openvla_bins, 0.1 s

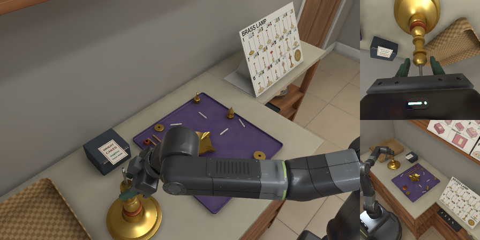R -137 170 733, -62 49 61, -11 72 -69, 53. Base. Camera 835, 1 -69 -72

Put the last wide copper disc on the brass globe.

135 123 122 128 128 128 123 128 128 128
